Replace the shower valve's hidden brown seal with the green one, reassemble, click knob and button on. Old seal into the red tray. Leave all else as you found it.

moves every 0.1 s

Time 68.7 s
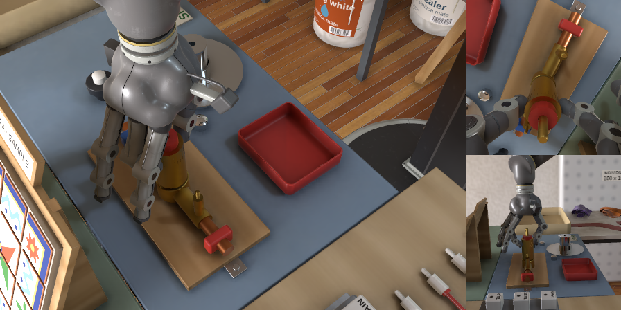C554 R475643358500600500456500410036t500469675i530595676m500528677r470595676e555532398

R500500500500447500500
R500500500500447500500
R500500500500448500500
R501500500500448500500
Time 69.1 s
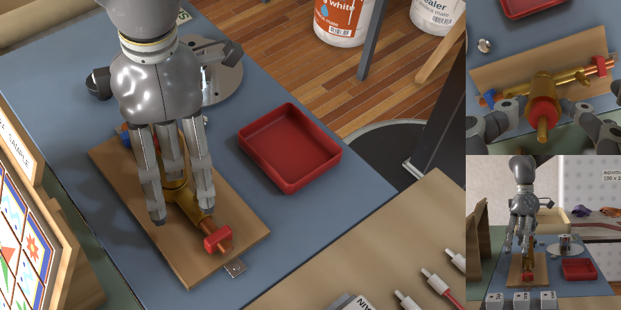C554 R475643358500600500536500407036t500469675i530595676m500528677r470594676e552532404

R501500500500447500500
R500499500500451499500t500521493m500469488
R500499500500470500500t500507498m500489497
R500499500500494500500t500499500m500501500
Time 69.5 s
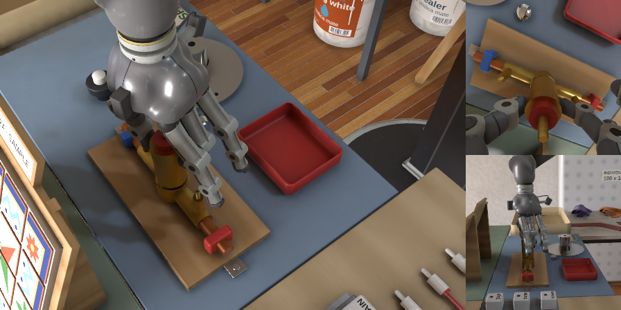C554 R475643358500600500586500449037t500468675i530595676m500529677r470594676e550532408

R501499500500521500500t500498500m500502500
R500500500500543500500t500497500m500503500
R500500500500551500500t500496500m500503500
R500500499500552500500t500495500i500514493m500505500r500514493
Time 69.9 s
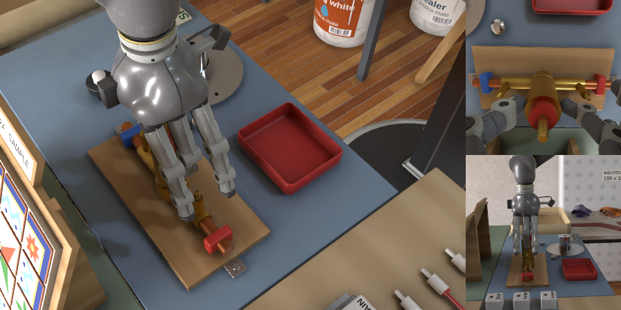C554 R475643358500600500549500413044t500465675i530595676m500532677r470594676e551532405

R500500500501552500500i500517491r500517491
R500500500501552500500i500520488r500517490
R500500500500552500500i500517488r500516489
R499500500500552500500i500513490r500514490
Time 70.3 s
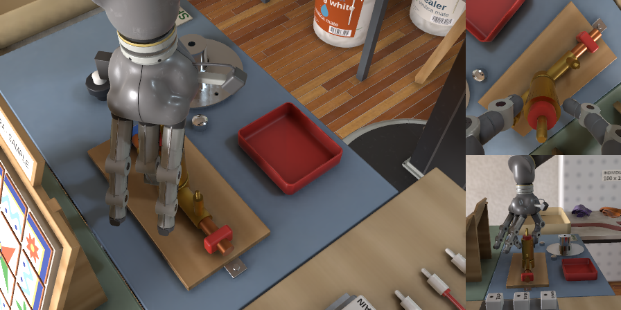C554 R475643358500600500470500405052t500461675i530616664m500536678r470614665e554532399

R499500501500553500500r500510492
R500500501500553500500i500504497
R500500500500554500500i500502498r500502498
R500500500500554500500e509503483
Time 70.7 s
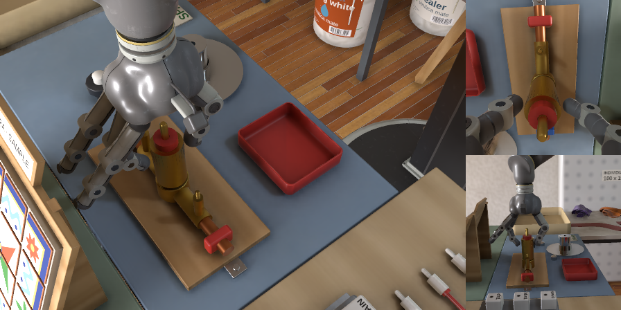C554 R475643358500600500409500458052t500461675i530625657m500536678r470624658e557533393

R500500500500554500500r500501499
R501500500500554500500i500504496
R500500501500554500500i500505496
R500500501500554500500
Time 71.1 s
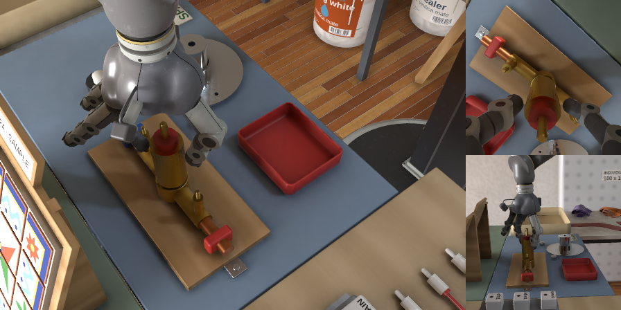C554 R475643358500600500408501540052t500461675i530621660m500536678r470624657e561534386

R500500501501554500500
R501501500501554500500
R501500500500554500500
R500500500500555500500
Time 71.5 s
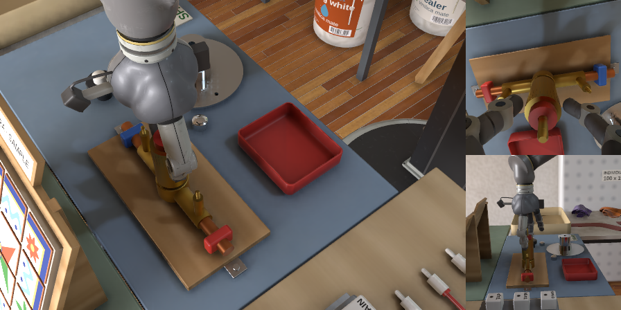C554 R475643358500600500469500595052t500461675i530625657m500536678r470625657e564537379

R500500500500555500500
R500500500501555500500
R501500500501556500500
R501500500500556501500t500508501m500492501
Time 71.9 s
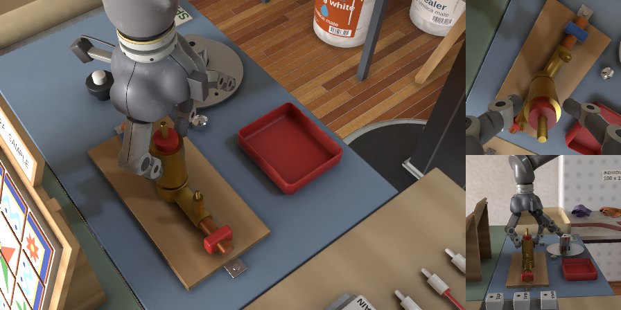C554 R475643358501600500553500585052t500461675i530625657m500536678r470625657e568542372

R501501500500556500500t500503500i500499501m500494499r500499501
R500500500500541500500t500514497i500496503m500478494r500494505e505515485
R499500500500518500500t500499500i500499500m500495500r500501500
Rt500510498i500499501m500486497r500499501
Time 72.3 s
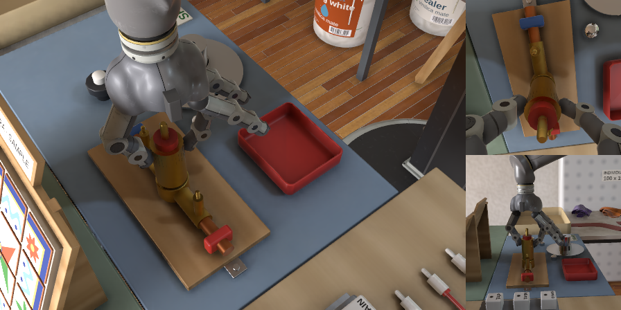C554 R475643358500600500592500540039t500467675i530622659m500529677r470622659e570548366

Rt500522493i500494505m500468488r500494505
Rt500533487m500454477
R500500500501484500500t500529489i500492506m500458480r500492506
R500500500500460500500i500492506m500459481r500492506
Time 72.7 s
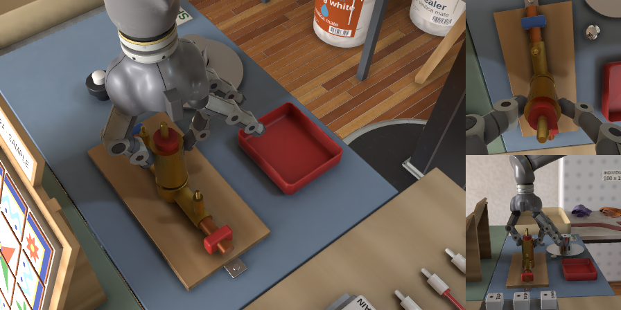C554 R475643358500600500587500549036t500468675i530616664m500528677r470616664e570547366

R500500500499447500500t500527490i500492505m500461482r500492505
R500500500500443500500t500526491i500492505m500462483r500492505
R500500500500443500500t500525492i500492505m500463484r500492505
R500500500499444500500i500492505r500492505
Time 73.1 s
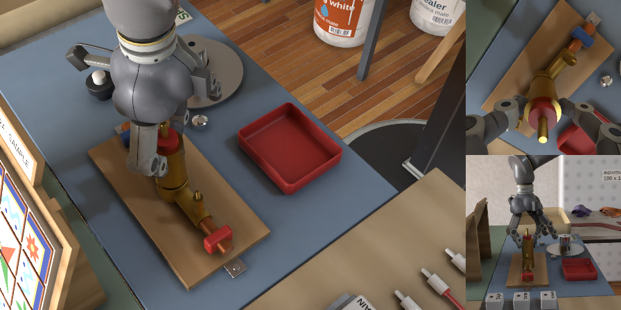C554 R475643358500600501520499598036t500468675i530607670m500528677r470607670e566541374

R500500500499445500500t500524492i500492505m500464485r500492505
R500500500500446500500i500493504r500493504
R500500500500446500500
R500500500499446500500
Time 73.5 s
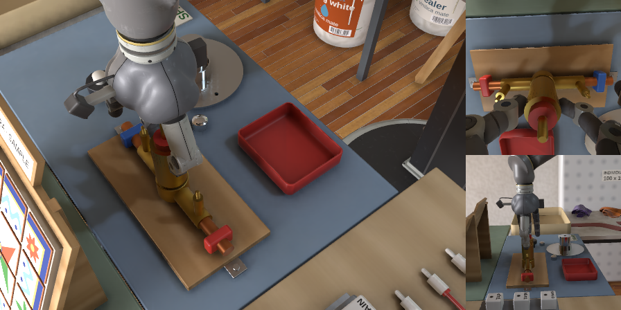C554 R475643358500600501439500579036t500468675i530598675m500528677r470598675e563536382

R500500500499446500500
R500500500500446500500
R500500500500446500500
R500500500500446499500
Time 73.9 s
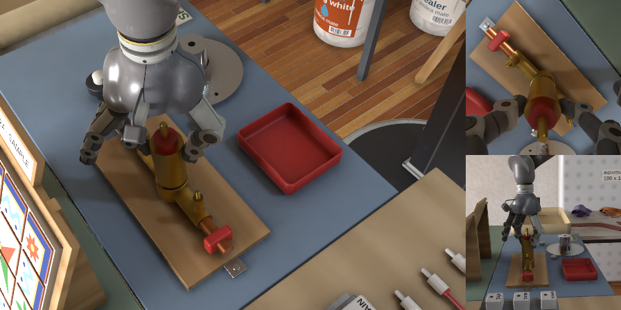C554 R475643358500600500400500507036t500468675i530598675m500528677r470598676e560533389

R500500500500445499500
R500500500500445500500
R500500500499446500500
R500500500500447499500
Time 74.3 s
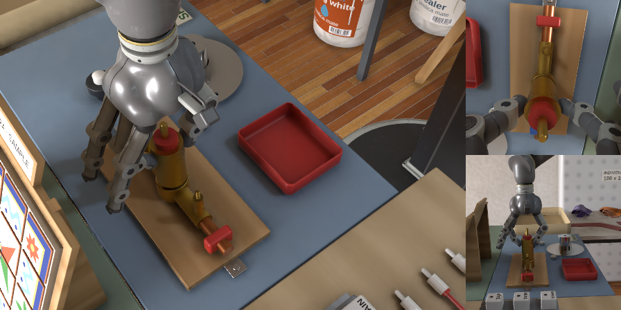C554 R475643358500600500428500430036t500468675i530598675m500528677r470597676e556532396

R500500500500448499500
R500500500500448500500
R500500500500448500500
R500500500500448500500
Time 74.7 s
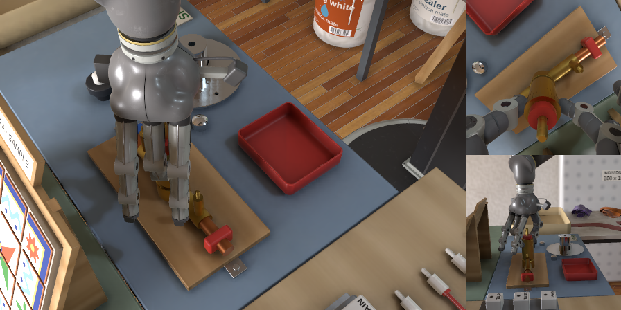C554 R475643358500600500502500400036t500468675i530598675m500528677r470597676e553532402

R500500500500448500500
R500500500500448500500e495501508
R500500500500448500500
R500500500500455500500t500515496m500476492
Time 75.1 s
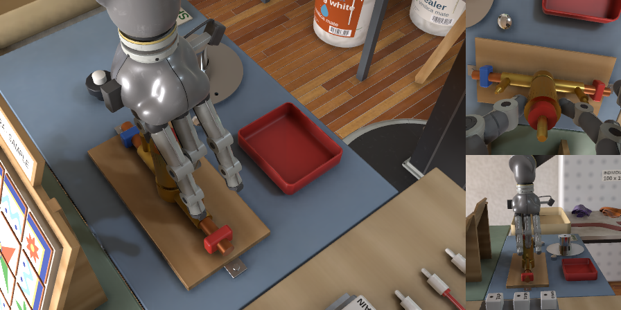C554 R475643358500600500574500432036t500468675i530598675m500528677r470597676e551532407

R500499500500475500500t500504499m500494499
R500499500500500500500t500499500m500501500
R500500500500527500500t500498500m500502500
R500500500501545500500t500497500m500503500
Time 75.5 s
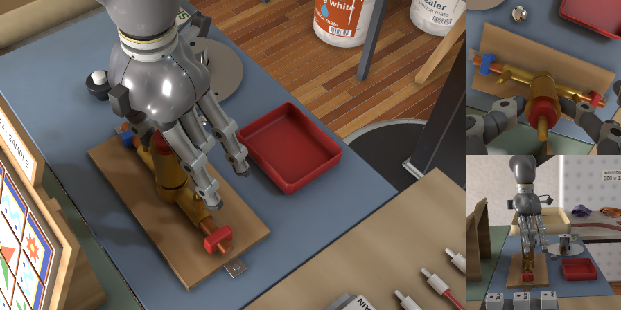C554 R475642358500600500576500435041t500466676i530598675m500530678r470597676e550532407

R500500499501552500500t500495500i500503498m500505500r500503498
R499500499500552500500t500494500i500515491m500506500r500515491
R499500500500552500500t500497500i500520487r500520487
R500500501500552500500
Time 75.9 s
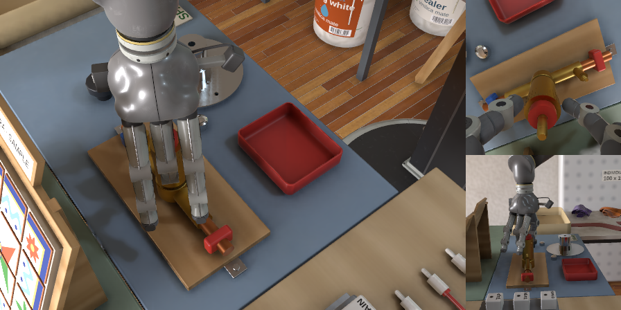C554 R475642358500600500506500400052t500461675i530610668m500536678r470610669e553532401

R500500500500552500500i500513490r500513490
R500500500500552500500i500509493r500509493
R500500500500552500500
R500500500500553500500r500503497
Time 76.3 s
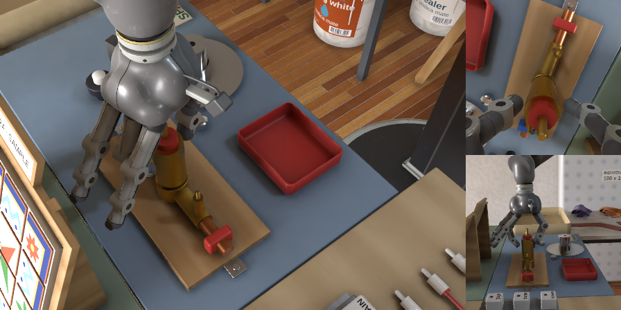C554 R475642358500600500432500427053t500461675i530624658m500537678r470623658e556532396

R500500501500554500500i500501499
R500500501500555500500r500501499
R500500501500554500500
R500500500501554500500
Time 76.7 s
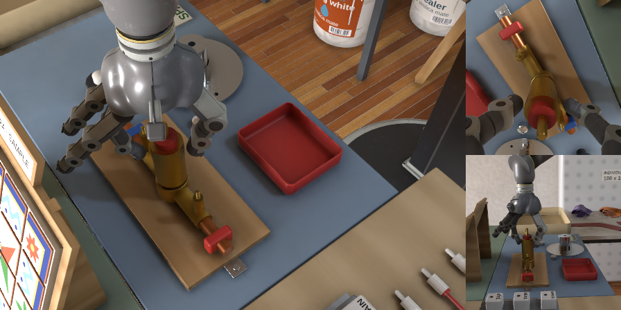C554 R475642358500600500400500503053t500461675i530624657m500537678r470625657e559533390

R500501500501554500500
R501500500500554500500
R501500501500554500500
R500500501500554500500e509508481
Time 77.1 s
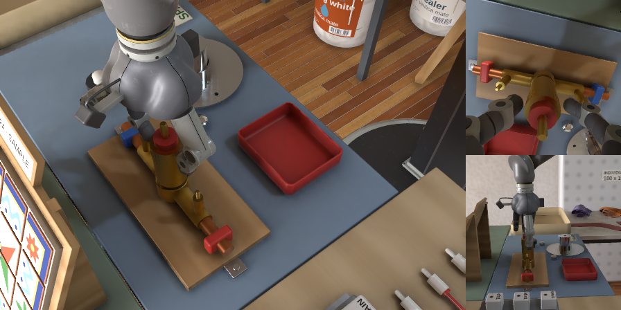C554 R475642358500600500436500577053t500461675i530625657m500537678r470625657e563536383

R500500500500554500500
R501500499500554500500
R501500500501555500500
R500500501501554500500
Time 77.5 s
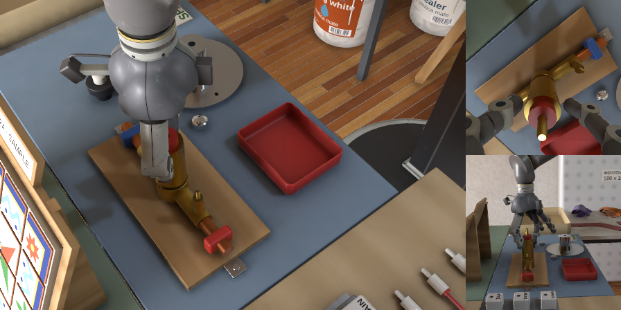C554 R475642358500600500516500599053t500461675i530625657m500537678r470625657e566540375

R500501500500554500500t500501500m500498500
R501501500500555500500t500509500m500490500
R500500500501555500500t500504500i500499501m500493499r500499501
R500500499501539500500t500500501i500501500m500499500r500501500
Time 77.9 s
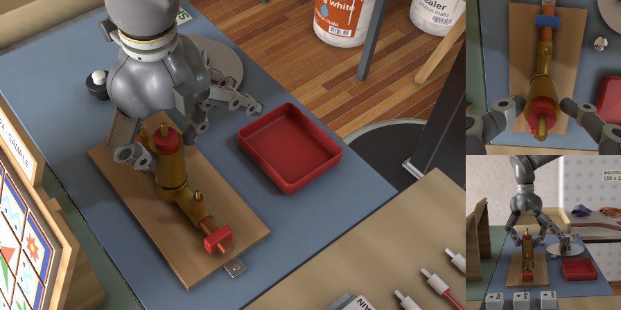C554 R475642358500600500585500553042t500466676i530624657m500531678r470624657e570546367

R500500500500516500500t500501500m500499500
Rt500510498i500497502m500484496r500496503
Rt500520494i500494505m500471490r500493506
R500500500500498500500t500524492i500492507m500465486r500492507
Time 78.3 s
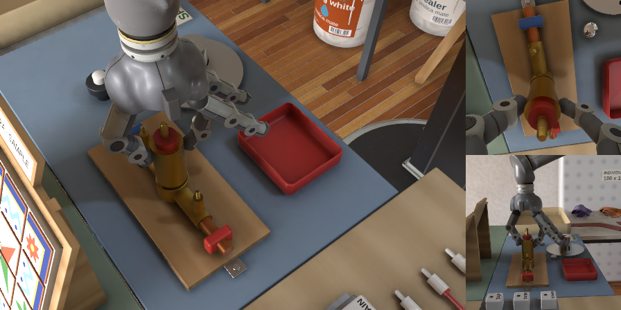C554 R475642358500600500592500540038t500467676i530619662m500529677r470619662e570547366

R500500500500482500500i500493505r500493505
R500500500500459500500t500524492i500494504m500465486r500494504
R500499500500445500500i500495504r500495503
R500500500500442500500i500492505r500493505
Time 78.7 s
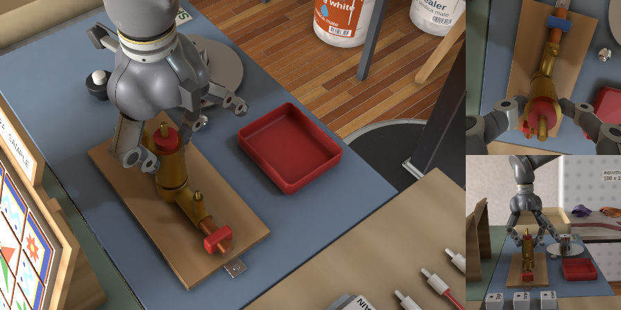C554 R475643358500600500558500581037t500468675i530611668m500528677r470610668e568543371

R500500500500444500500r500492505
R500499500499445500500
R499499500499445500500i500496502r500499500
R500500500500445500500i500496502r500499500
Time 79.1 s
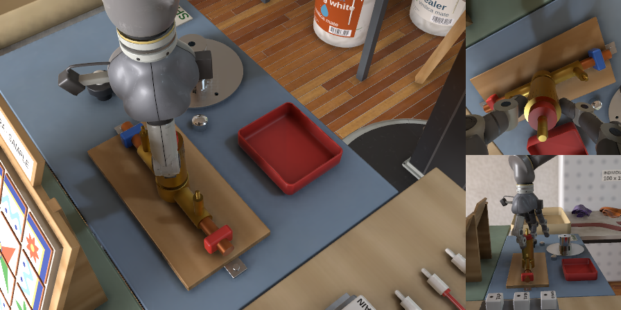C554 R475642358500600500475500597037t500468675i530604672m500528677r470603673e564537379

R500499500500446500500i500496502r500497501
R500500500499446500500i500496502r500495502
R500500500499446500500i500496502r500495502
R500500500500446500500r500495502
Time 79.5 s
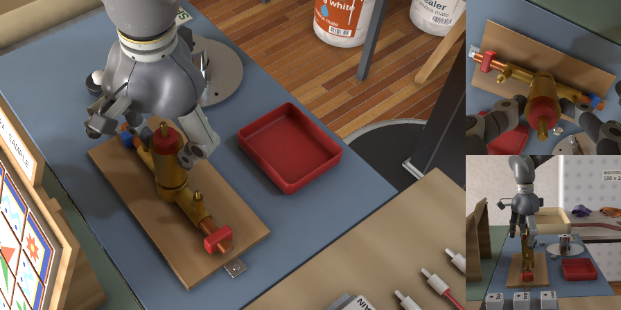C554 R475642358500600500411500546037t500468675i530599675m500528677r470599674e561534386

R500499500500446500500
R500499500500446499500i500498501r500497501
R500500500500445499500
R500500500500445500500
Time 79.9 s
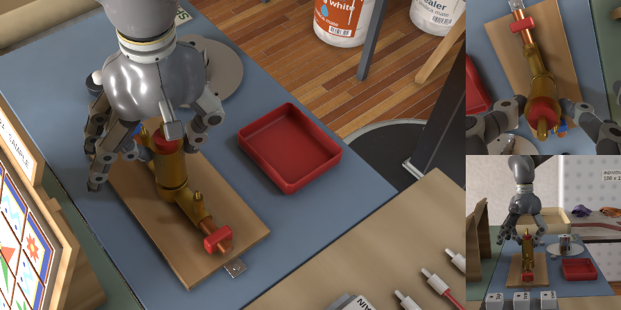C554 R475642358500600500407500464037t500468675i530597676m500528677r470595676e558532393

R500499500500446500500
R500499500500447499500
R500500500500448499500
R500500500500448500500
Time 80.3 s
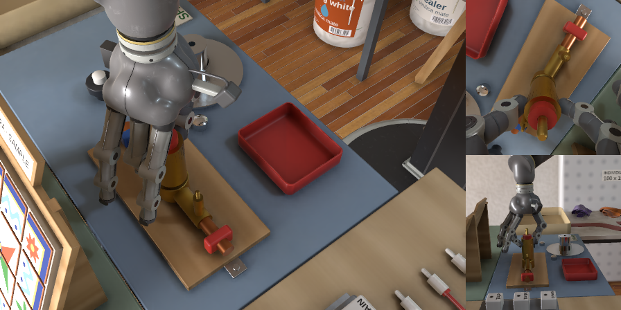C554 R475642358500600500464500407037t500468675i530597676m500528677r470594676e554532399

R500499500500448500500e495500509
R500499500500448500500
R500500500500448500500
R500500500500448500500
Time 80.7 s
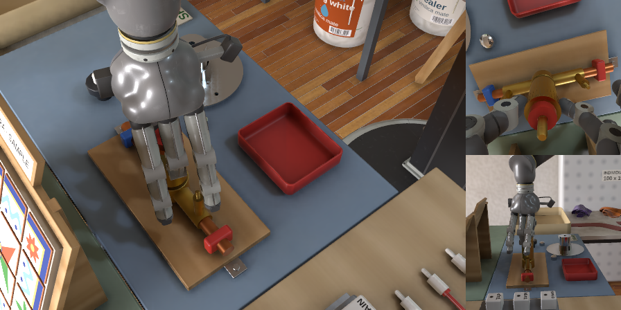C554 R475642358500600500543500410037t500468675i530597676m500528677r470594676e552532404

R500499500500448500500
R500499500500457500500t500514496m500478493
R500499500500477500500t500502499m500496499
R500499500501502500500t500499500m500501500
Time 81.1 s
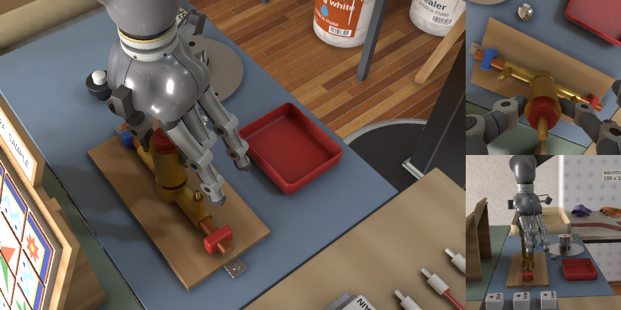C554 R475642358500600499587500450038t500467675i530597676m500529678r470594676e550532409

R500500500501529500500t500498500m500502500
R500500500500547500500t500497500m500503500
R500500499500553500500t500495500i500505497m500505500r500506498
R500500500500553500500t500494500i500516491m500505500r500515492
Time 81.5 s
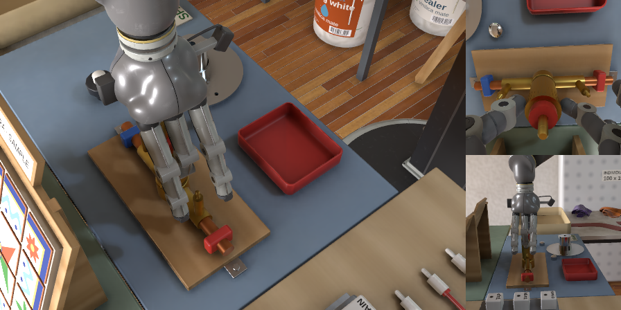C554 R475642358500600500543500410045t500464675i530597675m500533678r470596676e552532404

R500500500500553500500t500497500i500517490m500504500r500517491
R500500500500553500500i500516489r500516490
R500500500500553500500i500512491r500515490
R500500500500553500500i500510492r500512491
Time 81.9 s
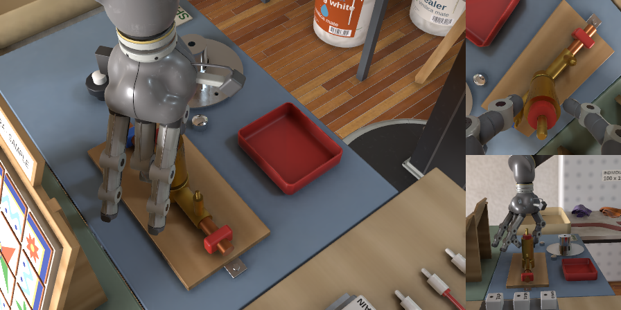C554 R475642358500600500462500407052t500461675i530617663m500537678r470616664e555532399

R500500501500552500500i500507494r500508493
R500500501500552500500
R500500500500552500500i500502498r500502498
R500500500500553500500r500503497
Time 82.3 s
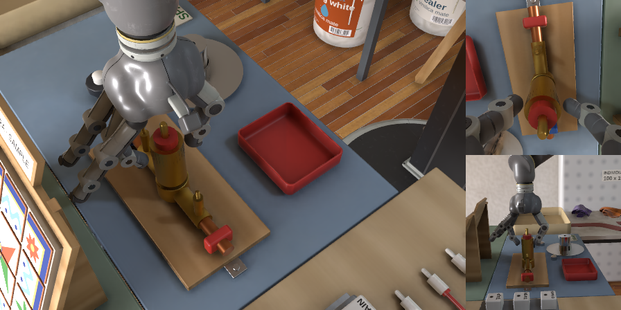C554 R475642358500600500407500464052t500461675i530624658m500537678r470620661e558532393

R500500501500553500500r500503497
R500500501500554500500r500505496
R500500500500555500500r500503497e509506481
R501500500500555500500
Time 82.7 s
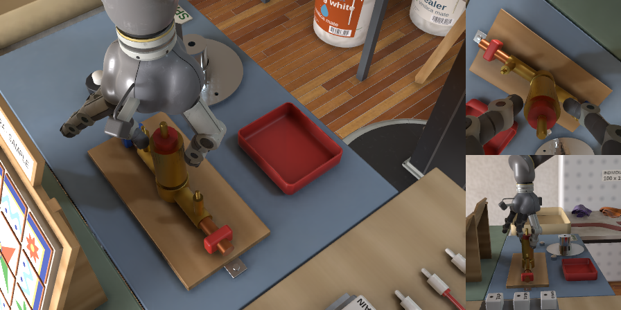C554 R475642358500600500411500546052t500461675i530624657m500537678r470621660e561534386

R501500500500555500500r500505496
R500500501500555500500r500503497
R500500501501555500500
R500500500501555500500r500505496
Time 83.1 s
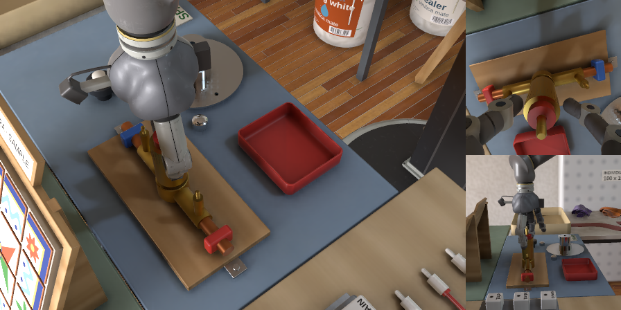C554 R475642358500600500477500597052t500461675i530624657m500537678r470620662e565537379

R501501499500555500500r500505496
R500500500500555500500t500501500m500499500r500505495
R500500500500555500500t500509500m500495500
R501500500500554500500t500510500
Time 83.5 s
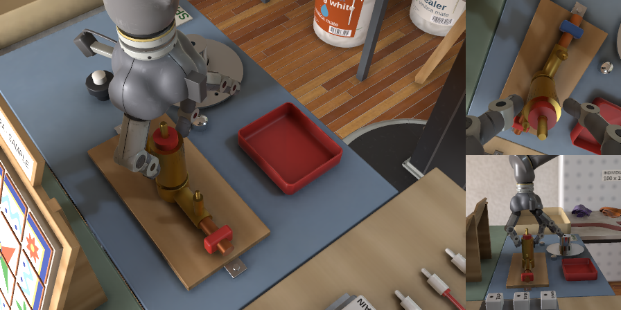C554 R475642358500600500559500581049t500463675i530624657m500536678r470623658e568543371

R501500500500537500500t500504500m500495500
R500500500500515500500t500499500m500495500
Rm500495500
Rt500506499i500499501m500492498r500499501
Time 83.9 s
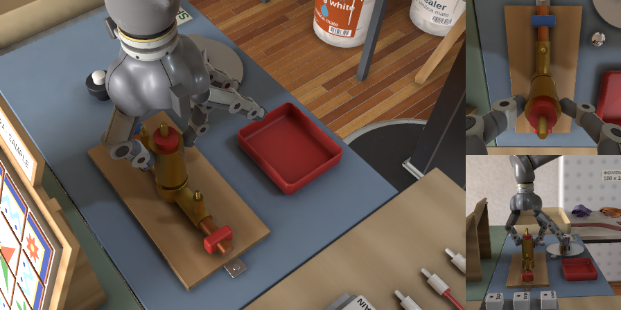C554 R475642358500600500583500556041t500465676i530624657m500530678r470624657e569545368

R500500500500498500500t500516496i500494505m500480493r500496504
R500500500500482500500t500525492i500493506m500468487r500493506
R500500501500460500500t500525491i500492506m500467486r500492506
R500500501500448500500t500525491i500492506m500466486r500492506
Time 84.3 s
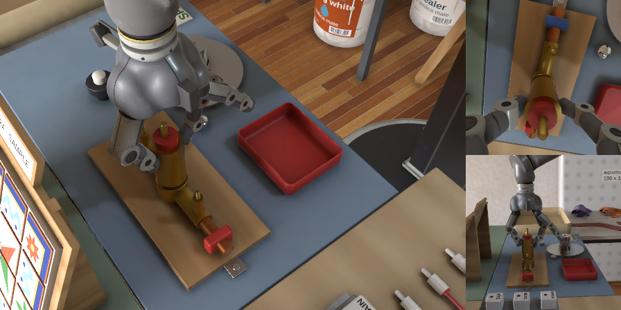C554 R475642358500600500563500578037t500468675i530618663m500528677r470618662e568543371

R500500501500444500500i500492506r500492506
R500499501500444500500i500492505r500492505
R499499501500445500500t500524492i500492505r500492505
R499500501500445500500i500492505r500492505
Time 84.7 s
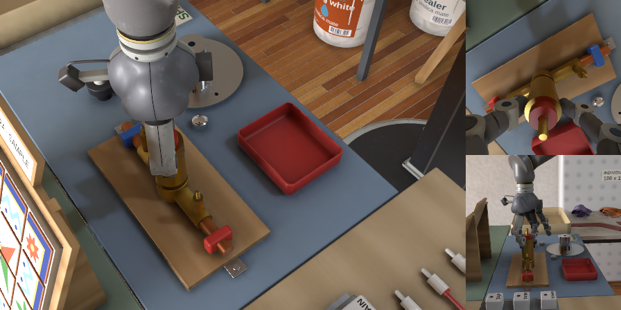C554 R475642358501600500481500598036t500469675i530608669m500528677r470608669e565538379

R499499500500445500500i500492505r500492505
R499499500499445500500i500492504r500492505
R499500500499444500500i500493503r500491504
R499499500500444500500i500495502
